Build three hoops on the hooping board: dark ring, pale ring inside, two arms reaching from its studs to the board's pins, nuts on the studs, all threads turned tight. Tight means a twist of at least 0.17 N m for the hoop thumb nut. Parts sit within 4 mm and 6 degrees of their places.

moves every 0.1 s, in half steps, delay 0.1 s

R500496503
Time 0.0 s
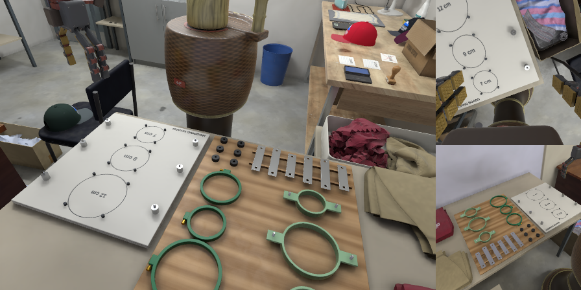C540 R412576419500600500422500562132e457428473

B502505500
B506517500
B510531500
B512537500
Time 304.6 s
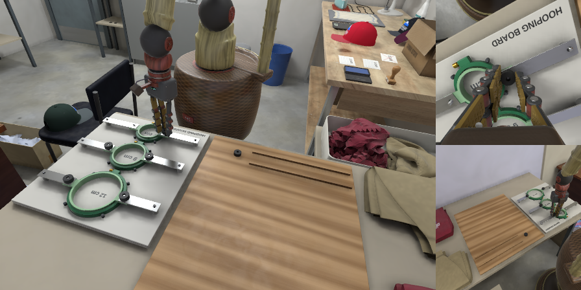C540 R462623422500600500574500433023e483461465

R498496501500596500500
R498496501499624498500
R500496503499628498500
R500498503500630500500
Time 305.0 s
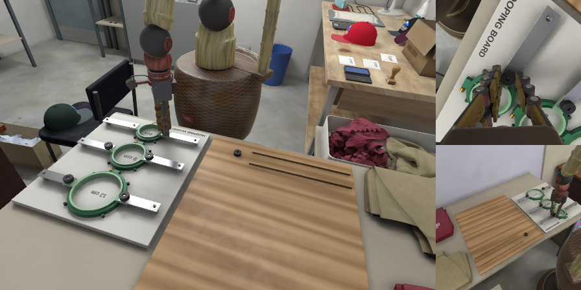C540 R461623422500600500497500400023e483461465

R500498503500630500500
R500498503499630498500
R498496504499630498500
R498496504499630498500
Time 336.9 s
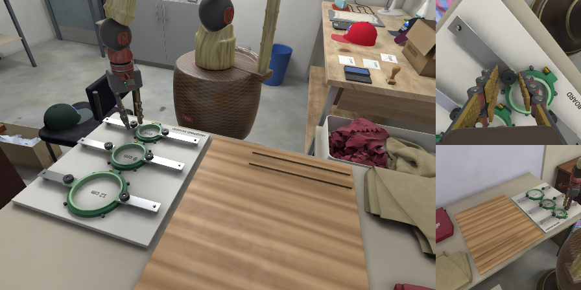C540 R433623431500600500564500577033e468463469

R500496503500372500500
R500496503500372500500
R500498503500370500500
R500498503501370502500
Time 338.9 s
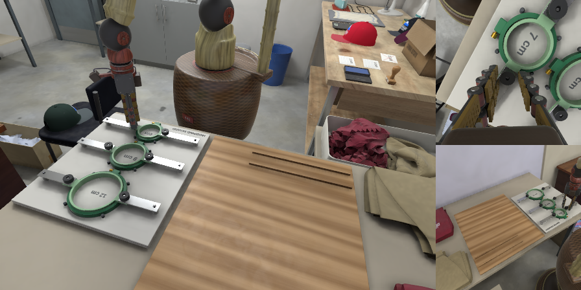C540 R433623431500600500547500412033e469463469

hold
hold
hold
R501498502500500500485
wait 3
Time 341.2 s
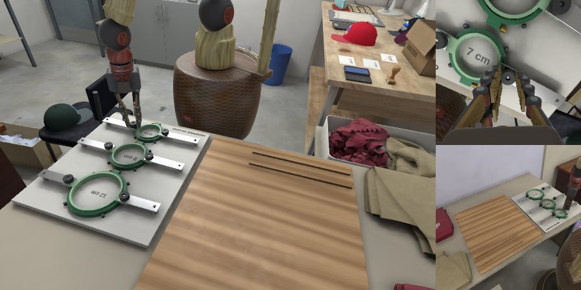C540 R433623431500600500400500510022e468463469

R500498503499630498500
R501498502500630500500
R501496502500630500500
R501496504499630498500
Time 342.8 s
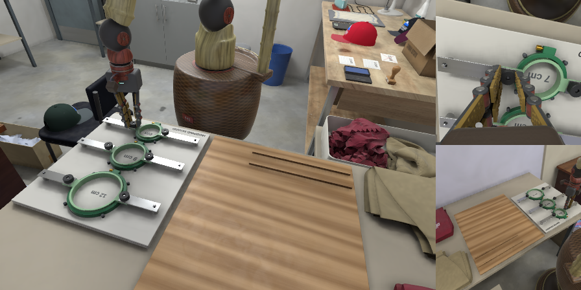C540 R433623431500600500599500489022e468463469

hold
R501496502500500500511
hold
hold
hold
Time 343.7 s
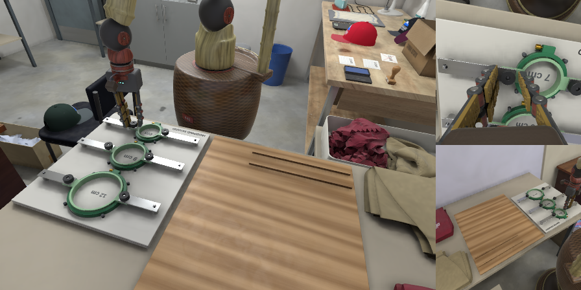C540 R433623431500600500600500494033e469463469

R500498503500388500500
R501498504500374500500
R501496504500370500500
R500496503500370500500
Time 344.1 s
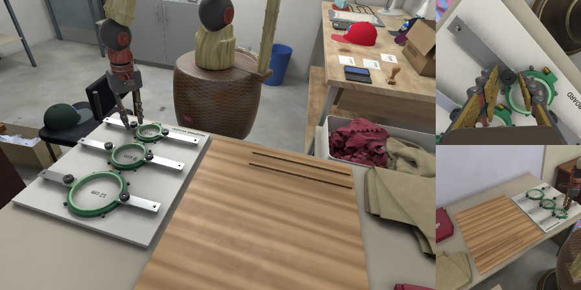C540 R433623431500600500564500577033e469463469

R500496503500370500500
R500498503500372500500
R500498503500372500500
R498498501500370500500
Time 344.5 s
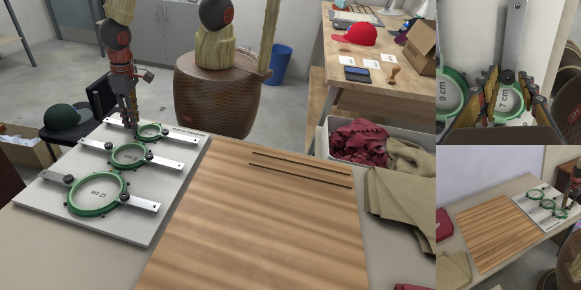C540 R433623431500600500481500598033e468463469

R498498501501370502500
R500496500501370502500
R501496502500372500500
R501496502500372500500
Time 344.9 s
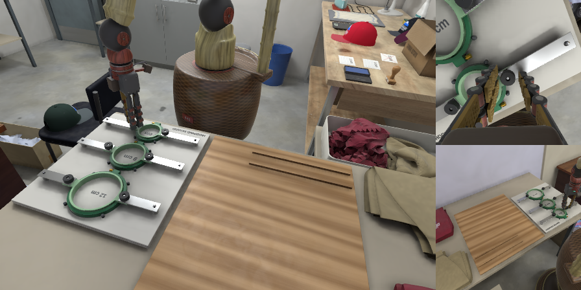C540 R433623431500600500411500546033e468463469

R500498503500370500500
R500498500500370500500
R500498500500370500500
R501498502500372500500
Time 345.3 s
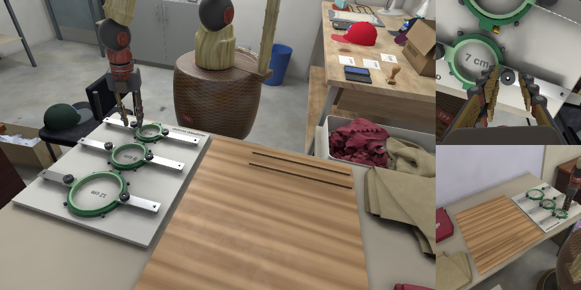C540 R433623431500600500409500459033e468463468

R500496503498372501500
R500496503498372501500
R501496502500396500500
R501498502501444502500
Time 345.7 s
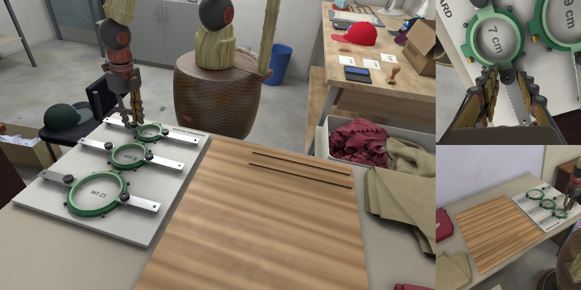C540 R433623431500600500463500407033e468463469

hold
hold
hold
R501496504499500498481
hold
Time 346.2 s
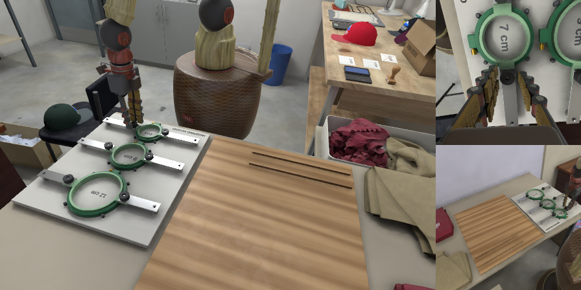C540 R433623431500600500465500406033e469463469

R501498502500500500500
hold
hold
hold
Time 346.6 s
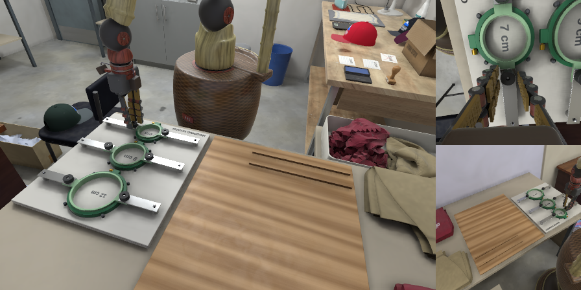C540 R433623431500600500466500406024e469463469

R500496503
hold
hold
R500496503500500500490
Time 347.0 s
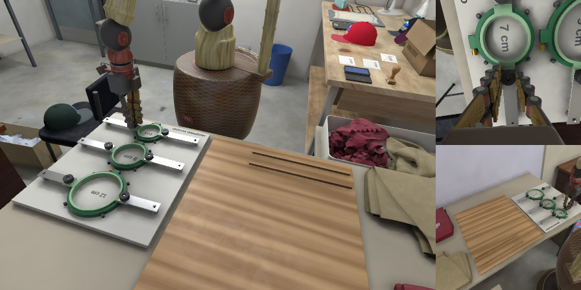C540 R433623431500600500465500406022e469463469

R500496503500526500500
R500496503500574500500
R500496503499612498500
R500496503499628498500
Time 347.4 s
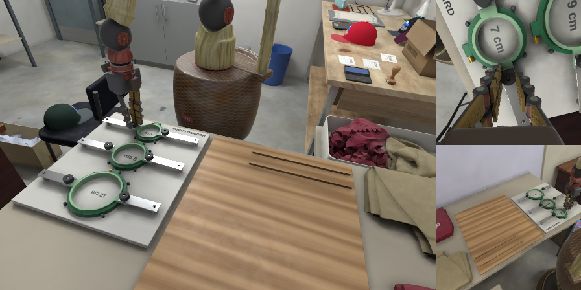C540 R433623431500600500422500437022e468463469

R500496503499630498500
R500496503500630500500
R500496503500628500500
R500496503499628498500
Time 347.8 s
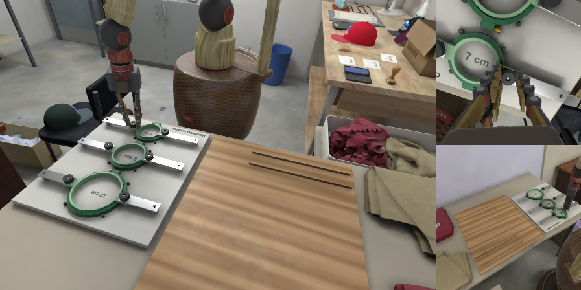C540 R433623431500600500402500521022e468463469

R500498503499630498500
R500498503499630498500
R501496502500630500500
R501496502500630500500
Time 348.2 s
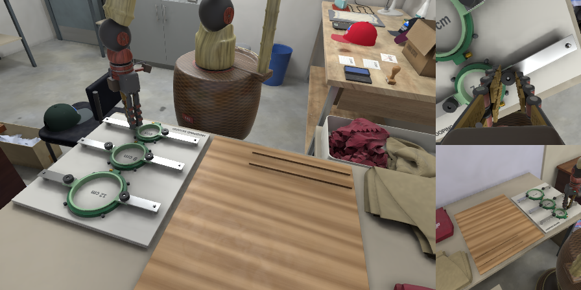C540 R433623431500600500446500584022e468463468

R502496503497630500500
R501496504497630500500
R502496503500630500500
R501496502500630500500
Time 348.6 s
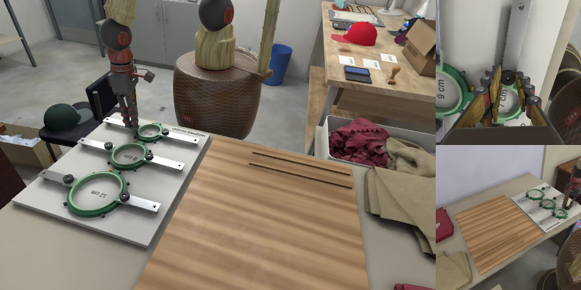C540 R433623431500600501542499591023e468463469

R500498500500630500500
R500498500497630500500
R501498502497630500500
R500498503498632501500
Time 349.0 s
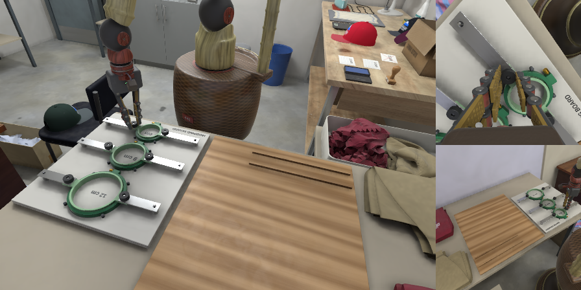C540 R433623431500600500593500536024e468463469

R500498503500606500500
R500498500500558500500
hold
hold
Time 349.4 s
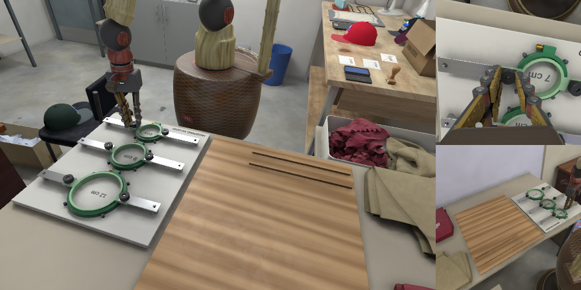C540 R433623431500600500599500489022e468463468

hold
R502496503500500500516
hold
hold
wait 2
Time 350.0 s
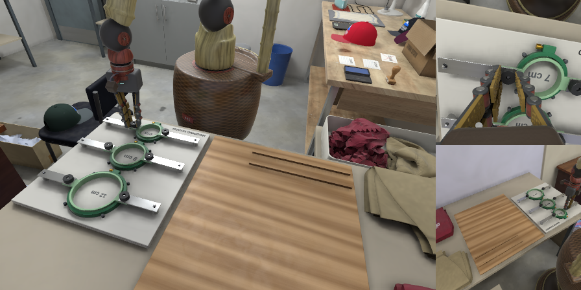C540 R433623431500600500599500489029e469463469

R498498501
hold
hold
R500492503
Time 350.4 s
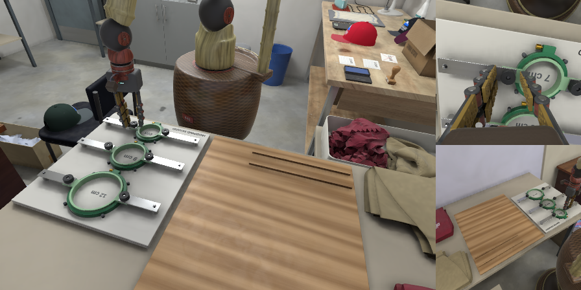C540 R433623431500600500599500489038e468463469

R501482502
R501466502
R501448502
R500430503
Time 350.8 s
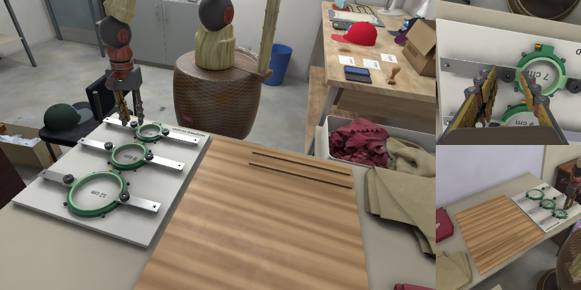C540 R433618431500600500599500489038e472460472

R500418503
R500412503
R500414503
R500424503
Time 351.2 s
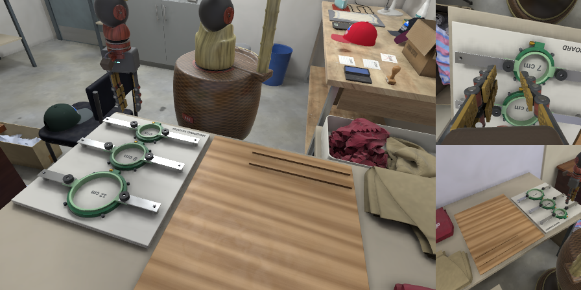C540 R433603431499600500599500489038e480453481

R500442503
R501464502
R500482500
hold
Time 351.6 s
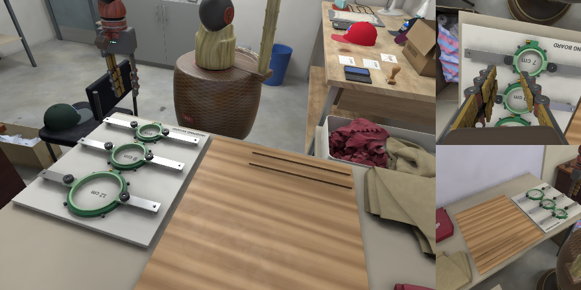C540 R433593431500600500599500489038e484450485

hold
hold
R501498504
hold
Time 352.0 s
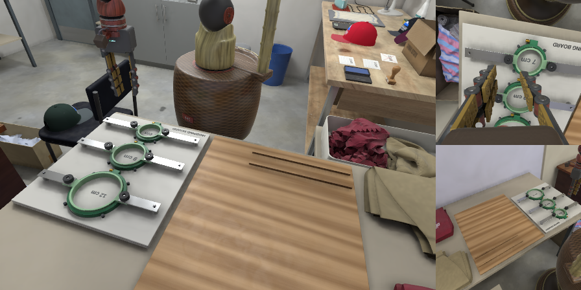C540 R433593431500600500599500489038e484450485

R501498504
R501498504
hold
hold
hold
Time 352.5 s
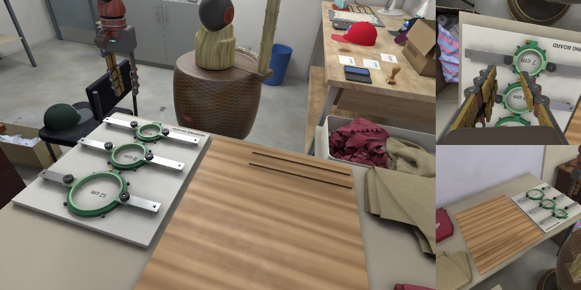C540 R433593431500600500599500489038e484450485

hold
hold
hold
hold
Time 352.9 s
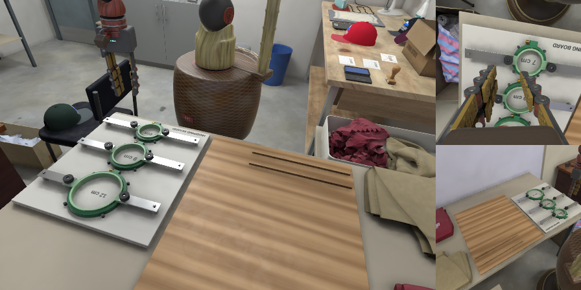C540 R433593431500600500599500489038e484450485

hold
hold
hold
hold
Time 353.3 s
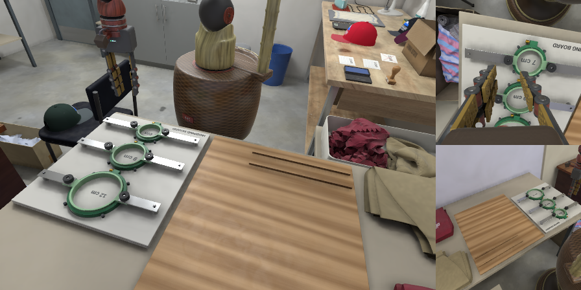C540 R433593431500600500599500489038e484450485

done
